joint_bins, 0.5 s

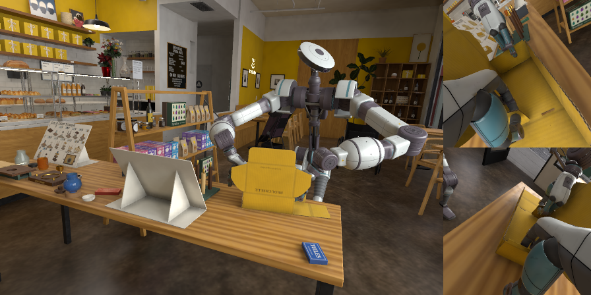R joints 82 37 -63 77 92 -80 -71, 752 -173 70, 3 -13 -99, -23 96 -14, 48, tips 21 12 153, 22 106 154, 9 54 93. L joints 85 44 -81 95 80 -45 -20, 715 90 41, 0 0 -100, -42 91 0, 0, tips 25 -48 133, 28 -67 134, 9 -56 77. Torso joints 473. Base. Camera 1881 375 530, -84 -49 -21, -51 86 4

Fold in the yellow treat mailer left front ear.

125 126 127 124 126 131 125 93 128 128 128 127 126 129 128 128 128 129 127 129 128 129 126 128 0 128 128 128 128 128 128 128 128 128 128 128 128 128
